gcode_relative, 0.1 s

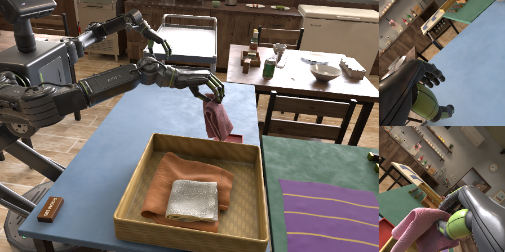R 725 -159 254, 63 0 -77, 76 19 62, 7, tips 12 40 122, 21 61 125, 4 63 125, -13 58 122, -27 59 109. L 433 396 179, 20 -2 -98, -97 13 -20, 51, tips 15 -14 124, 21 -79 125, 4 -80 125, -13 -81 121, -28 -83 109. Base. Camera 741 -1005 667, -9 85 -52, 99 13 5

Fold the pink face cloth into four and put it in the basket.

T1 G91 G1 X8.1 Y-13.4 Z-7.1 A0.2 B-1.1 C-2.7 S0.0
T2 G91 G1 X0.0 Y0.0 Z0.0 A0.0 B0.0 C0.0 S51.0
